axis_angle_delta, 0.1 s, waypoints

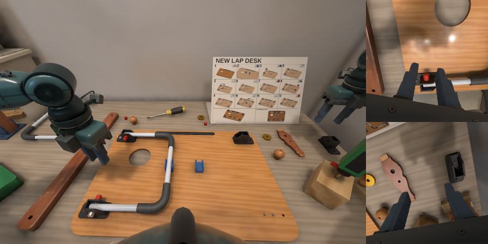R 511 -521 130, 0 0 -100, -12 -99 0, 55. L 345 225 133, -1 0 -100, -32 -95 1, 28. Base. Head 0 40. Camera 114 -1 452, 77 0 -64, 0 -100 0

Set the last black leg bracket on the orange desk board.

right position: 0.0 0.1 0.0; rotation: -0.12 0.10 0.99 0.8
left position: 0.0 0.1 0.0; rotation: -0.53 -0.59 0.61 0.6
base: 0.7 -3.6 0.0
head: 0.3 -0.1
